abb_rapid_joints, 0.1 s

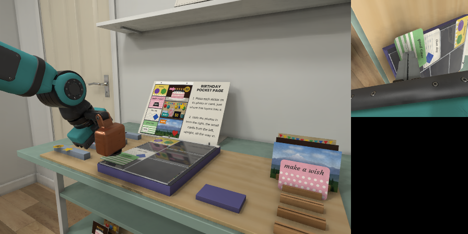R joints 13 -22 134 -2 33 94, 518 -113 74, 54 -15 -83, 80 -22 56, 0. Camera -8 -464 288, 95 26 -19, 26 -97 0
MoveAbsJ [13.3,-21.7,134.4,-2.3,33.4,93.9], vmax, fine, tool0;
g_MoveTo 0.2;

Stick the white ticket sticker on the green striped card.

MoveAbsJ [13.4,-21.2,134.7,-2.3,32.5,93.9], vmax, fine, tool0;
g_MoveTo 0.0;
